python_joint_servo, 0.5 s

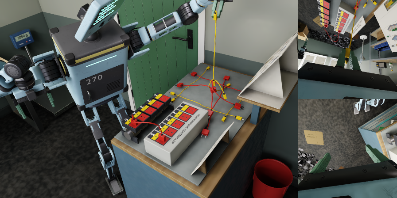R joints 138 77 -80 125 -63 115 -126, 321 -367 310, 0 0 -100, 0 100 0, 110. L joints 147 62 -75 57 120 -111 -41, 469 473 516, 37 -60 -71, 85 53 0, 14. Torso joints 450. Base. Camera 1303 -342 936, -71 36 -60, 52 85 -11
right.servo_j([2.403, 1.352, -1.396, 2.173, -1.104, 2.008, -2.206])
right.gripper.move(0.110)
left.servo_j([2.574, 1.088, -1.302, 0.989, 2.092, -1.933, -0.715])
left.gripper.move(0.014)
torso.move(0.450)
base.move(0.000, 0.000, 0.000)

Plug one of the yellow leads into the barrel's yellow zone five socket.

left.servo_j([2.590, 1.062, -1.297, 0.949, 2.079, -1.954, -0.731])
left.gripper.move(0.000)
